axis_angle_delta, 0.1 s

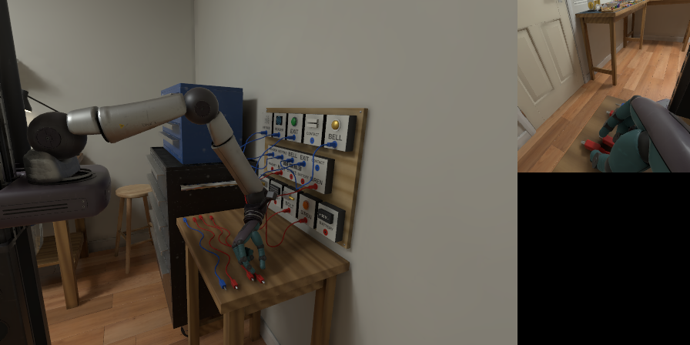R 509 -216 33, 13 -64 -76, -98 -19 0, 10, tips 15 29 124, 15 65 125, 6 43 74, -10 40 66, -21 39 59. Base. Camera 200 -785 456, 46 86 -23, 89 -46 4

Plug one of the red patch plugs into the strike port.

position: 0.2 -0.8 -0.8; rotation: 0.41 0.10 -0.91 7.2; gripper: 1.0; thumb: 0.0 0.0 0.0; index: -0.1 0.0 0.0; middle: 0.0 0.0 0.0; ring: 0.0 0.0 0.0; little: 0.0 0.0 0.0
base: 0.0 0.0 0.0
